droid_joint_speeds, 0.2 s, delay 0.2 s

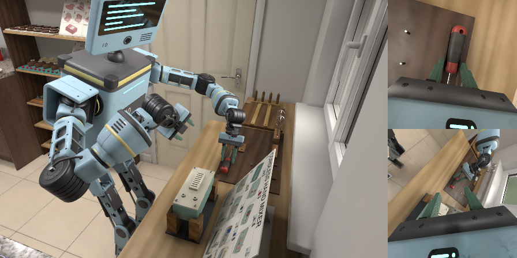R joints 85 57 -47 118 108 -74 -90, 425 -160 289, 14 70 -70, 46 58 67, 55. L joints 91 27 -89 77 -84 63 -45, 548 74 29, 0 -43 -90, -100 -1 0, 39. Torso joints 484. Base. Camera 714 -910 760, -28 82 -50, 94 33 2

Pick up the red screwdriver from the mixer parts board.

[0.00, 0.00, 0.00, 0.00, 0.00, 0.00, 0.00, 0.50, 0.00, 0.00, 0.00, 0.01, 0.00, 0.00, 0.00, 1.00, 0.000, 0.000, 0.000, 0.00]
